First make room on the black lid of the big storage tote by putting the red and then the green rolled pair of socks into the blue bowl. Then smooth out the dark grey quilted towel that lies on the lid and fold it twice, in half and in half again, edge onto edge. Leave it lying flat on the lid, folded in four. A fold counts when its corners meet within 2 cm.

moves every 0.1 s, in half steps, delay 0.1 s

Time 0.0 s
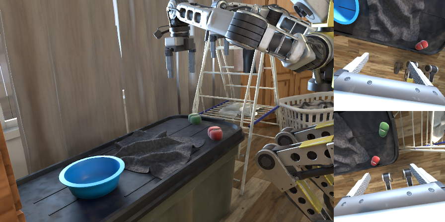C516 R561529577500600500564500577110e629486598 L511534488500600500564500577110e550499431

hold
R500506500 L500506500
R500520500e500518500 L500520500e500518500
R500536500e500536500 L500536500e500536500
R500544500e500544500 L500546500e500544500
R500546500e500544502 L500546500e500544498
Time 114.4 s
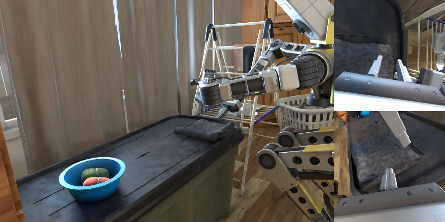C516 R558608583431558457447500585000e648528624 L540597585490589545577478560040e537552489

R507492507
R502498502
hold
hold
L507500495496510502500
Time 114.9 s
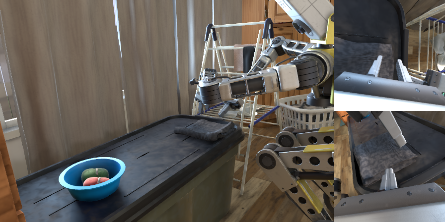C516 R561605584431558457447500585000e650525624 L540597584490589544577479560040e537551489

L515502488494520503500
L524502481493534505500e497490490
L533502472489546509500e494482487
L538502467487554510500e495484489
L540504465485558510500e497492494
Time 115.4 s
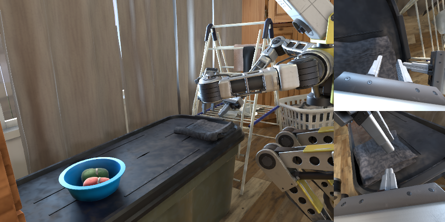C516 R561605584431558457447500585000e649525624 L546597579497592539593487536040e536549487

L540502465485558510500
L540502465485558510500
L540504465485558510500
L540504465487560510500
L542512465489560507500
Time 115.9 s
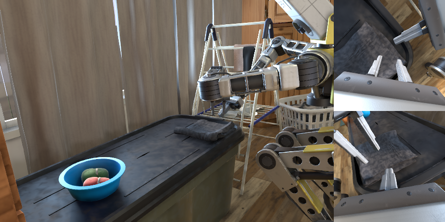C516 R561605584431558457447500585000e649525624 L557598569507597525598498482040e536547486

L544524466491558507500
L543534473493552505500
L536536479496542502500
L523538487498526500500e502510502
L511538493498512500500
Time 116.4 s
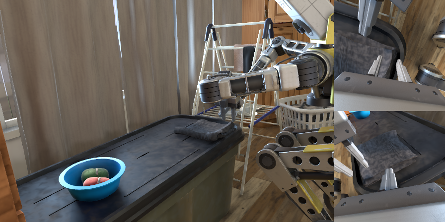C516 R561605584431558457447500585000e649525624 L568606562511598514579500438040e536549486

L504528498
L500518500500500500460
L500510500
hold
hold
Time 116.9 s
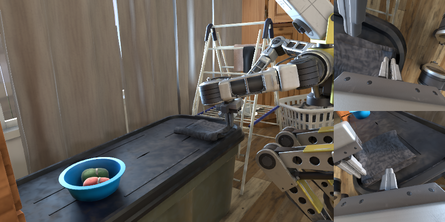C516 R561605584431558457447500585000e649525624 L569611561511598513577500436004e537552487

hold
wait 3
L500500498500500500512
L503498496
L505496493500500500509
L507496491
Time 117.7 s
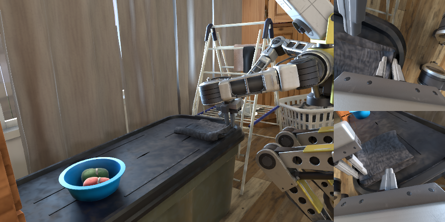C516 R561605584431558457447500585000e649525624 L569611561511598513577500436016e537551486

L507494491500500500503
L503488494
L497478494500500500505
L493466491500496500500
L490454485500494500508
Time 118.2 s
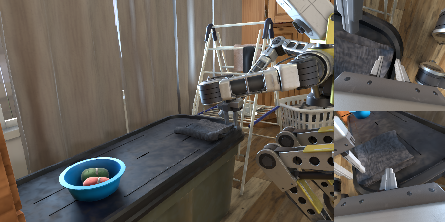C516 R561605584431558457447500585000e649525624 L570608558511598513577500436032e536550485

L481450478502488500500
L471454475502482498508
L458460471502476498500
L452464468504472498508
L447468466504470498500
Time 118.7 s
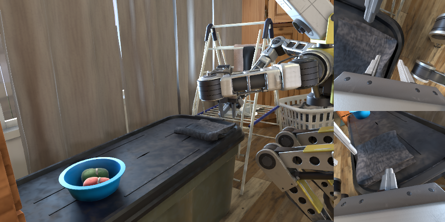C516 R561605584431558457447500585000e649525624 L563596552510598516585500448048e534545475

L445468466504470498503
L447470466504472500500e504478447
L454472469504474500500
L465478476502480498500
L476486485502486498500
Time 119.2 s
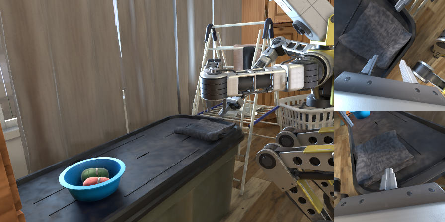C516 R561605584431558457447500585000e650525624 L549587543506597523596500473059e535540460

L489494493
hold
hold
hold
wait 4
R504494500500500500520 L500500496500500500507
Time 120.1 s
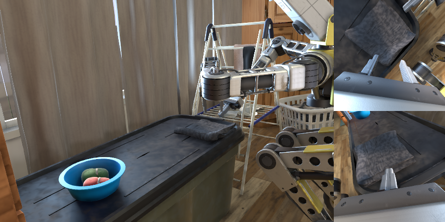C516 R561605584431558457447500585000e650525624 L546585541506597524598499479059e535540457

R510480501500500500540 L499496492500500500514
R516462500 L498490484
R522448499500500500520 L495484476500500500506
R526440499 L495482472
R528436499500500500520 L497480472500500500507
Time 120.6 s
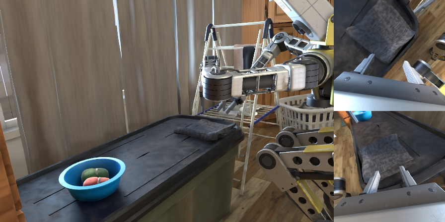C516 R564598584431558457447500585060e654518624 L545583538506597524598499479079e536539453

R528434499 L496480470
R528436499500500500511e541446487 L494480470498500500504
R526438499e548462494 L497482472
R524444499e546470494 L497482476
R518458498e536478496 L498486482
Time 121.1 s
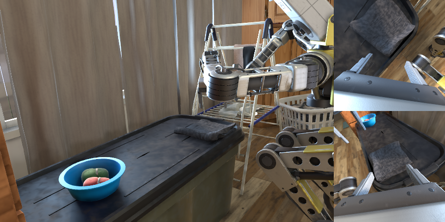C516 R572580584430558457447500585091e665503621 L544578530506597523598499479090e538537446

R512474501e524488497 L497492488
R506486499e512494499
Re502500500 L500500498
hold
hold
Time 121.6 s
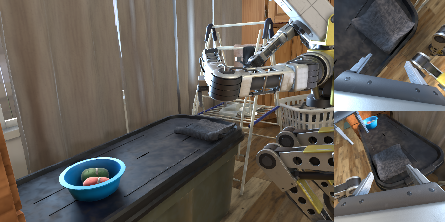C516 R575573584430558457447500585091e670500620 L544576527506597523598499479090e539537444

L500500500
hold
R500498500 L500498500
R498496500 L500496498
hold
R500500500
hold
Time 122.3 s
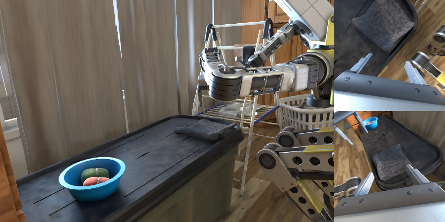C516 R575573584430558457447500585091e670499620 L544575527506597523598499479090e539536443

hold
hold
hold
hold
hold
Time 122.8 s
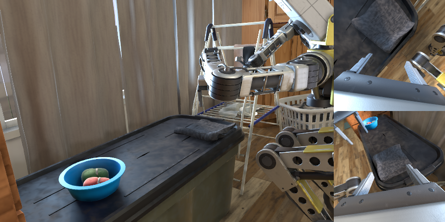C516 R575573584430558457447500585091e670499620 L544575527506597523598499479090e539536443

hold
hold
hold
hold
hold
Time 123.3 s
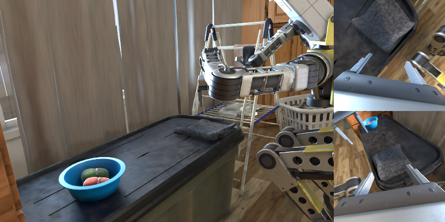C516 R575573584430558457447500585091e670499620 L544575527506597523598499479090e539536443

done
